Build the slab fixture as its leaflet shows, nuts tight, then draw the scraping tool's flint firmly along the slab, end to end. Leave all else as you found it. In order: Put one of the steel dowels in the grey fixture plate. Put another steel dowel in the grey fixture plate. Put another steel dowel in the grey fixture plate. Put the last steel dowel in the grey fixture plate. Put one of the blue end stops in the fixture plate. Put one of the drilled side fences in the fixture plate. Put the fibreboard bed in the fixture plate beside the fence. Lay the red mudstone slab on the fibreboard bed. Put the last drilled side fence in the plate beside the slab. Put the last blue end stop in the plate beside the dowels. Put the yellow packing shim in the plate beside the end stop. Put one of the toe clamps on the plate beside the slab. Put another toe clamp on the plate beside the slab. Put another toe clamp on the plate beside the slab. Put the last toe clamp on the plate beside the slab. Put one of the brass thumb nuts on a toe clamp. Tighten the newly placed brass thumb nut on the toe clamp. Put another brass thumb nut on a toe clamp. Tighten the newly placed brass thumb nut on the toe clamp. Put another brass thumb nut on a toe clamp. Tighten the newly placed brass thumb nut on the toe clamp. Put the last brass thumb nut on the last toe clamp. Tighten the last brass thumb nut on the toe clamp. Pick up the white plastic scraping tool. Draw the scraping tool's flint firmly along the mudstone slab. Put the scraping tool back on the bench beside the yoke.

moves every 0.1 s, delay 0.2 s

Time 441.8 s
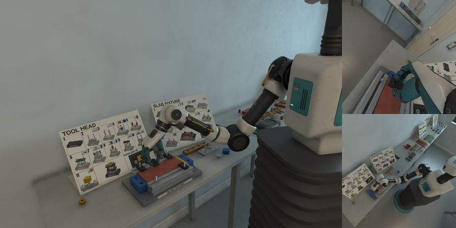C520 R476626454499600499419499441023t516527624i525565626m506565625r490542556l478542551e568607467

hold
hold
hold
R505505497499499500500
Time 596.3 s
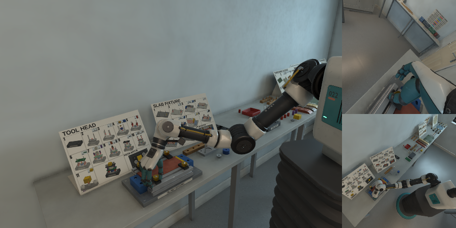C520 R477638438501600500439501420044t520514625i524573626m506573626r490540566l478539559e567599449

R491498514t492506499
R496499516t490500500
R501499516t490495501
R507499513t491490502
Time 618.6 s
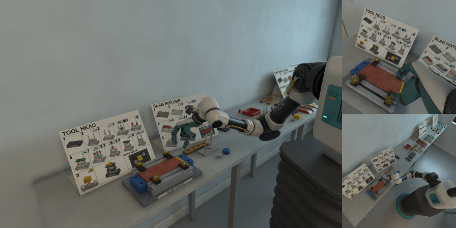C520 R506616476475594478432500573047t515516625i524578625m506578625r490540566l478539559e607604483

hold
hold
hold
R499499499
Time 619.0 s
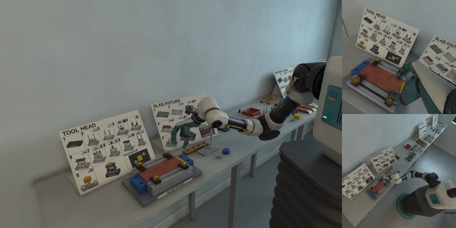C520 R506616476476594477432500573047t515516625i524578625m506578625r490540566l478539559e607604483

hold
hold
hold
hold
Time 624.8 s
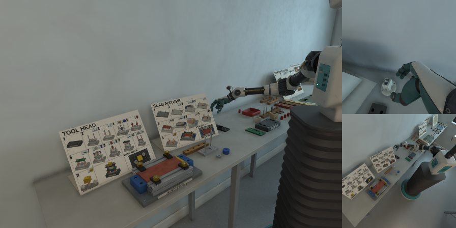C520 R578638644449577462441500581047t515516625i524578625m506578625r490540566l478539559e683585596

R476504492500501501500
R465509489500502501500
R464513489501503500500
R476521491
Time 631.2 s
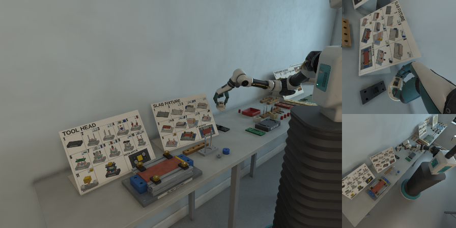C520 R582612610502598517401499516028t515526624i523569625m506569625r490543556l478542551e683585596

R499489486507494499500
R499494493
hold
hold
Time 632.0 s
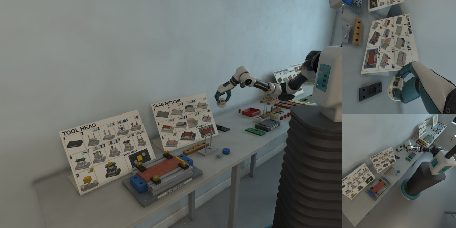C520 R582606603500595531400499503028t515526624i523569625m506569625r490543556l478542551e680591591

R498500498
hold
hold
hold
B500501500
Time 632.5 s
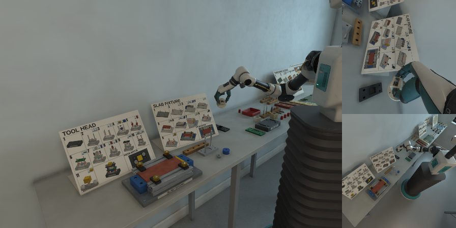C520 R582607602500595531400499503028t515526624i523569625m506569625r490543556l478542551e679592590

B502505498
B505512497
R498498497501499500500 B508519495
B511525494
B514531492
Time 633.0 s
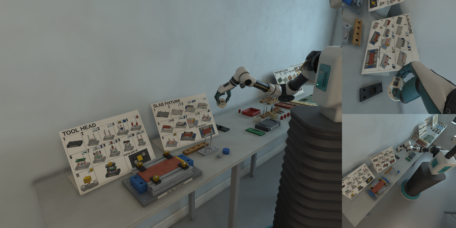C520 R582607602500595531400499503028t515526624i523569625m506569625r490543556l478542551e678592588

B516538491
B518543490
B520548488
B522552487
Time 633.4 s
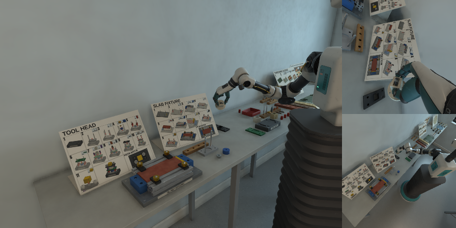C520 R576607590501595531400499505028t515526624i523569625m506569625r490543556l478542551e672593571

B524556486
B526560486
B528564484
B529566484
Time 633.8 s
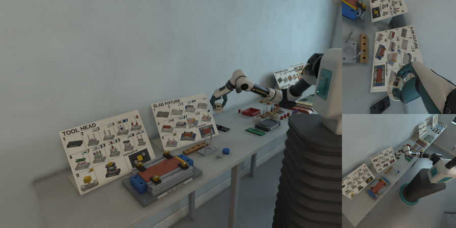C520 R568607573502595531400499509028t515526624i523569625m506569625r490543556l478542551e662592550

B530568483
R498498498 B530568483
B530569483
B530570483
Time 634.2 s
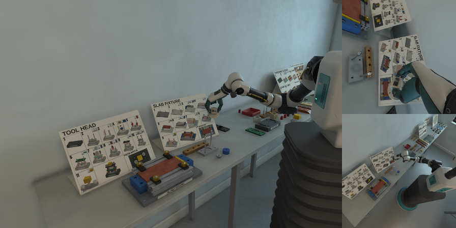C520 R558607555503595531401499513028t515526624i523569625m506569625r490543556l478542551e653592531

Rt501529490i499485496 B530570483
B530569483
B529566483
B528564484
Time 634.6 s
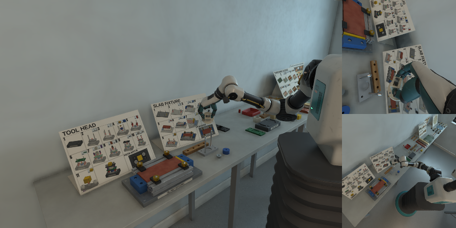C520 R546607534505595531402499518028t515526624i523569625m506569625r490543556l478542551e639592506

B527562485
B525558486
B523553487
B521549488
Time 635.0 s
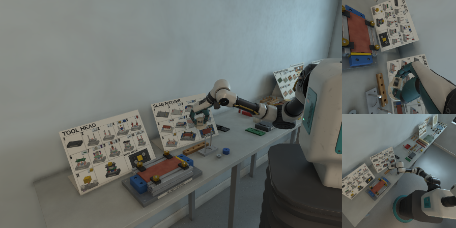C520 R533607515506595531402499522028t514526624i524568625m506569625r490543556l478542551e625592483

Rt504530490 B518544489
B516538490
B514533492
B511526494
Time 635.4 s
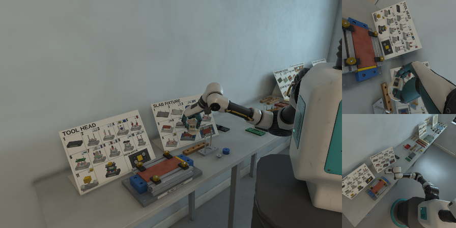C520 R522607501508595531403499526028t514526624i524568625m506569625r490543556l478542551e614592466

B508520495
B506514496
B503507498
hold
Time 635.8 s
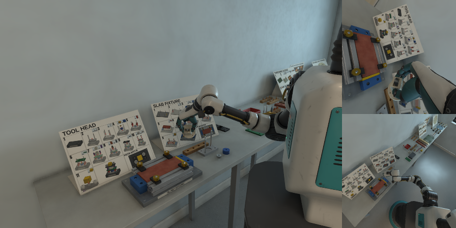C520 R516607493508595530404500528028t514526624i524569625m506569625r490543556l478542551e608592456

hold
hold
hold
hold
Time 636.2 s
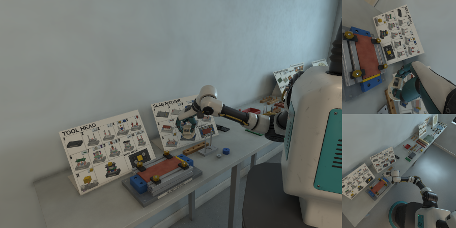C520 R516607492508595530404499528028t514526624i524569625m506569625r490543556l478542551e607592455

hold
hold
hold
R499499498501499500500t504530489
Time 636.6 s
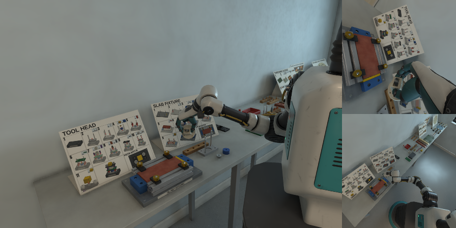C520 R516606492508595530404499528028t514526624i524569625m506569625r490543556l478542551e606592454

R495502495504496499500
R490505491508492497500
R488507488511490497500
R487508488512489497500
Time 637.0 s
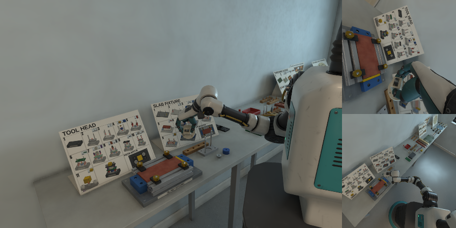C520 R515607492508594532403499526028t515526624i524569625m506569625r490543556l478542551e605594453

R488508488512489498500
R489508489511490498500
R489508489512490498500
R489509489512489499500
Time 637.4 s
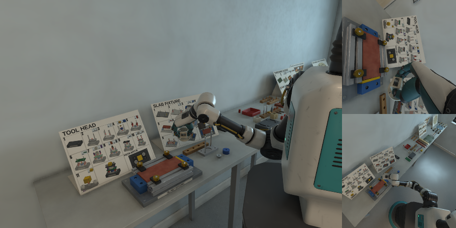C520 R511610488505588547401499512028t515526624i524569625m506569625r490543556l478542551e598604441

R489509489512489499500
R489508489512489500500
R489508489511490500500
R489509489511489501500
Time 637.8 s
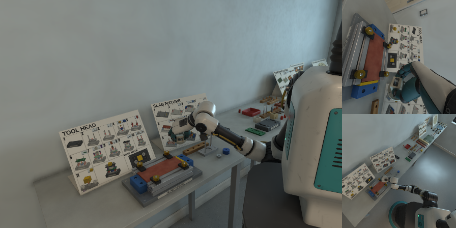C520 R506614484498579561400500497028t515526624i524569625m506569625r490543556l478542551e595611430

R489508489512489501500
R490508489512489502500
R490508489512489502500
R490509490511489503500
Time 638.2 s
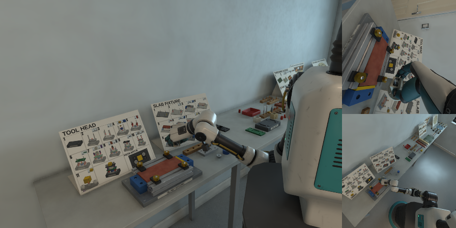C520 R502617481487569571402500482028t515526624i524569625m506569625r490543556l478542551e595615421

R489509490511489503500
R489509490511489503500
R490509490511490504500
R490509491511490504500
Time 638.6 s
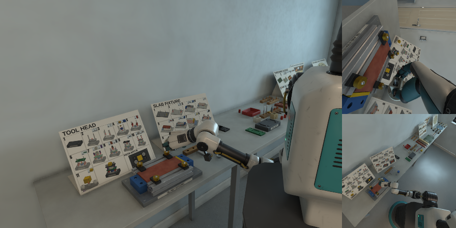C520 R497621477473556578405500468028t515526624i524569625m506569625r490543556l478542551e598617413

R490509491511489505500t505530489
R489509491511488505500
R490510490510489505500
R489509491510489505500
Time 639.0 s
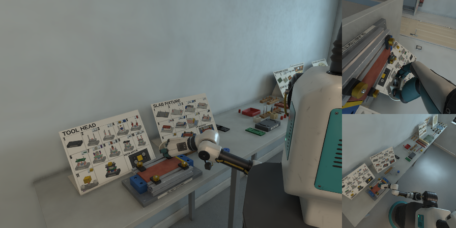C520 R493624474459542581411500455028t515526624i524569625m506569625r490543556l478542551e600618408

R490512492509490505500
R492514493507491505500
R495510496504495503500t502530489m499486495
R498503498
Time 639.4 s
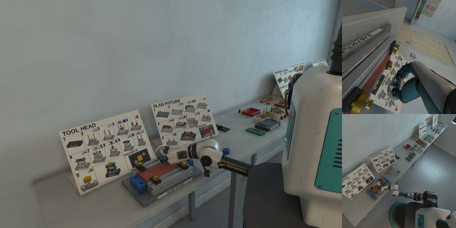C520 R489628470444528578419500442028t517526624i524569625m506569625r490543556l478542551e602618407

hold
R500498498500499500500
hold
hold
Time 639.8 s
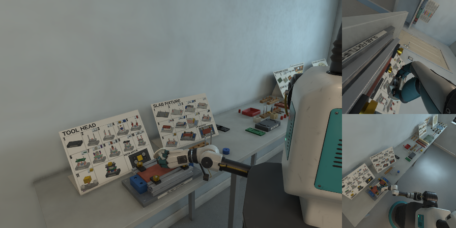C520 R487631469440524577421500439028t517526624i524569625m506569625r490543556l478542551e603618407

R499499500
Rt501530489
hold
R500504499
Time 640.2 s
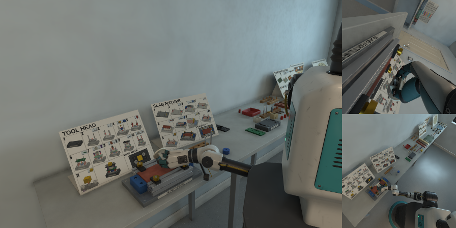C520 R487631469440523576422500438028t517526624i524569625m506569625r490543556l478542551e604618408

R500514498
R500520498
R500519498
R499513499501500500500
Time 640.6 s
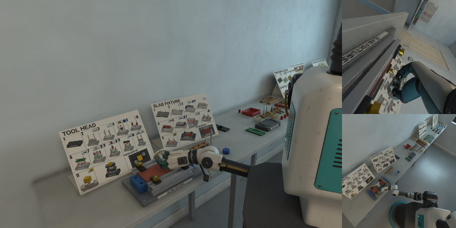C520 R487633469440524576422500438028t516526624i524569625m506569625r490543556l478542551e603618408

R499506499
hold
hold
hold
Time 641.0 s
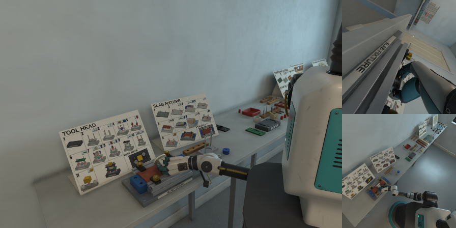C520 R487640469440523576422500438028t516526624i524569625m506569625r490543556l478542551e603618407

R500500500
R500503500499500500500
R500504500
R500504499t501530489
hold
R500498499
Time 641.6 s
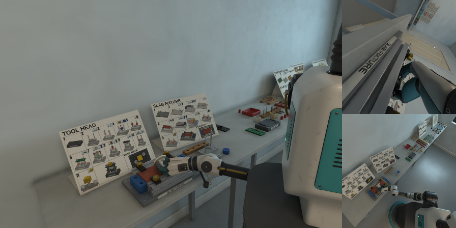C520 R487641469440523576422499438028t515526624i524569625m505569625r490543556l478542551e603618407

hold
hold
hold
hold
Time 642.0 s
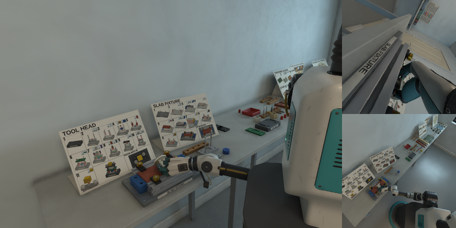C520 R487640469440524576422499438028t515526624i524569625m505569625r490543556l478542551e603618407

hold
Rt501515496i499492498m500493498
Rt500501500i500499500m500499500
Rt500498500i500502500m500502500
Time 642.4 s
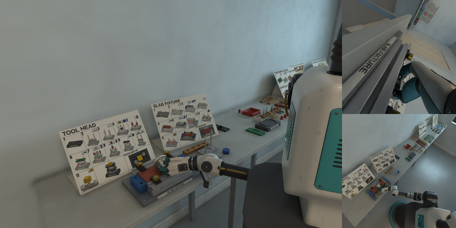C520 R488640469440524576422500438028t515526624i524569625m505569625r490543556l478542551e603618407

Rt500496500i500504500m500504500
Rt500491500i500510500m500509500r500499502l500499501
Rt500491500m500508500r500497503l501498505
Rt500495500i500504500m500504500r500498506l500499504
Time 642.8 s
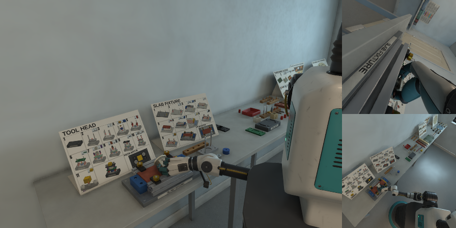C520 R487640469440524576422500438033t515523625i524571625m506572625r490543556l478542551e603618407

Rm501500500r500499504l501498504
Rt500501500l501499504
Ri500499500r500500502l501499504
Rr500500502
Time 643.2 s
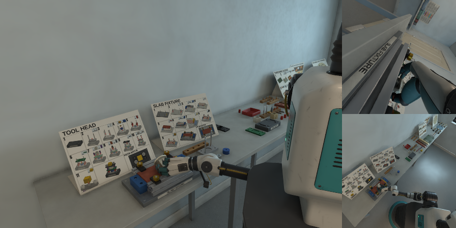C520 R487640469440524576422500438048t515515625i524578625m506578626r490540561l478540555e603618407

Rr500500502
Rr500500502l500500501
Rr500500502
R501494496495500497500r500500502
R503490494490500493500
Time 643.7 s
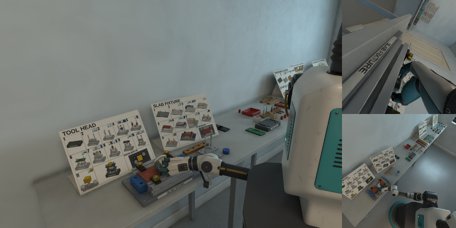C520 R487640469440524576422500438046t515516625i524577625m507578626r490541564l479539559e603618407

R503487494488500491500
R502489496487500490500
R500491498487501490500
R499493500487501490500
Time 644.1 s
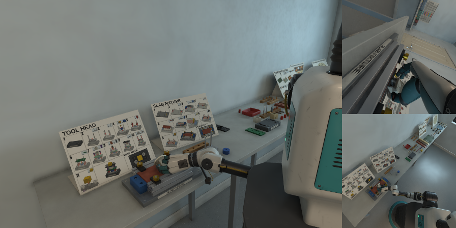C520 R489638467442538572422500438046t515516625i524577625m507578626r490540566l479539559e603618409

R498494501487500491500
R498493502487500491500
R498493502487500491500
R497494502487500491500
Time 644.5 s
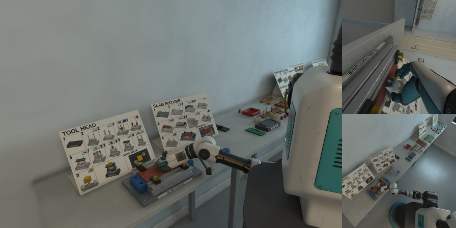C520 R489637467449555566421500438046t515516625i524577625m507578626r490540566l479539559e600617413

R497494501487500491500
R497494502487500490500
R497494502487500490500
R497494502487500491500
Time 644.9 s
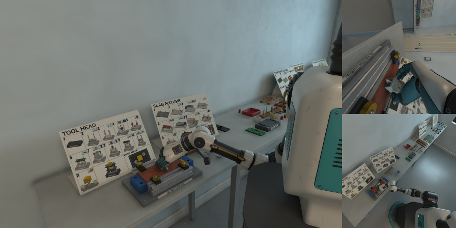C520 R488635468457572555421500438046t515516625i524577625m507578626r490540566l479539559e595615421

R498494502487500491500
R498494502487500491500
R498494502487500490500
R497495502487500491500
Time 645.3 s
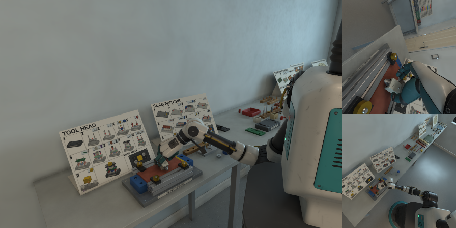C520 R488634468468585541421500438046t515516625i524577625m507578626r490540566l479539559e588611429

R497495502487500491500
R498497502487500491500
R498498502487500491500
R498500502487500491500
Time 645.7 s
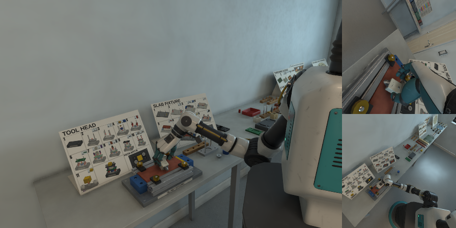C520 R487633469480595525421500438046t515516625i524577625m507578626r490540566l479539559e580607435

R498500502487500491500
R498501501487500491500
R497502502487500491500
R497505503488500491500
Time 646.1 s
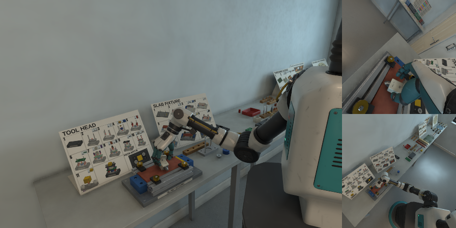C520 R487634470495600506421500438046t515516625i524577625m507578626r490540566l479539559e569601440

R496509504
R496512505497500498500
R498508503
hold
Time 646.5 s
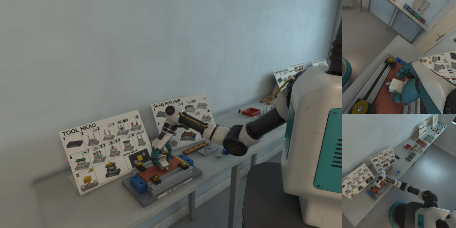C520 R486636471506600493421500438046t515516625i524577625m507578626r490540566l479539559e562596442

hold
hold
hold
hold
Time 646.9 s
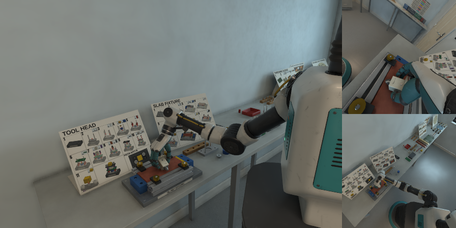C520 R485639472506600493421500438046t515516625i524577625m507578626r490540566l479539559e560595442

R501498499
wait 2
Rt500505500i500495500m500495500
hold
Rt500505500i500495500m500494500
Rt500505500i500495500m500494500
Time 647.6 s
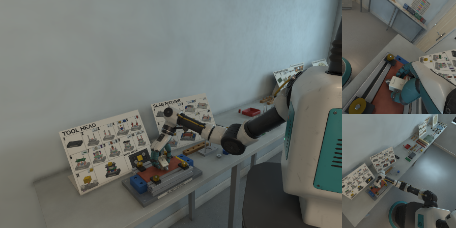C520 R485639472506600493421500438042t515518625i524575625m507575626r490540566l479539559e560595442

Ri500495500m500494500
Rt500499500i500495500m500499500
Rt500499500i500494500
Rt500507499i500498500m500496499
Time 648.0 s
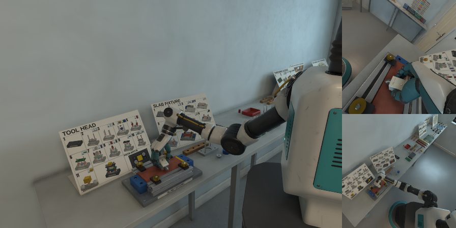C520 R485639472506600493421500438033t515521625i524569626m507570626r490540566l479539559e560595442

Rt502521495i499494498m499490497r500500498l500501498
Rt503531490i498489496m499485494r500500497l501500497
Rt502525493i498490497m499487496l501501497
Rt502522494r500500497l501501497
